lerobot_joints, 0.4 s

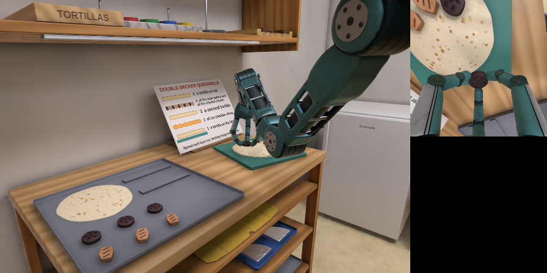R joints 33 34 96 -20 -95 -155, 481 -304 76, -1 1 -100, -41 91 1, 34, tips 0 -26 151, 22 13 152, -22 13 152. Torso joints 657. Base. Camera 13 546 384, 59 -76 -28, -79 -61 -3
{"j1.pos": 32.9, "j2.pos": 34.0, "j3.pos": 95.5, "j4.pos": -20.3, "j5.pos": -94.5, "j6.pos": -155.3, "grip.pos": 23, "thumb_x.pos": 0.0, "thumb_y.pos": -26.0, "thumb_z.pos": 151.4, "index_x.pos": 21.9, "index_y.pos": 12.6, "index_z.pos": 151.6, "middle_x.pos": -22.0, "middle_y.pos": 12.7, "middle_z.pos": 151.7, "t1.pos": 656.7, "forward.pos": 0.0, "left.pos": 0.0, "turn_left.pos": 0.0}

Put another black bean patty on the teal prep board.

{"j1.pos": 40.8, "j2.pos": 42.5, "j3.pos": 76.9, "j4.pos": -20.1, "j5.pos": -84.2, "j6.pos": -152.5, "grip.pos": 13, "thumb_x.pos": 0.0, "thumb_y.pos": -19.2, "thumb_z.pos": 148.8, "index_x.pos": 13.2, "index_y.pos": 7.4, "index_z.pos": 147.3, "middle_x.pos": -13.1, "middle_y.pos": 7.3, "middle_z.pos": 147.4, "t1.pos": 656.6, "forward.pos": 0.1, "left.pos": 0.0, "turn_left.pos": 0.0}
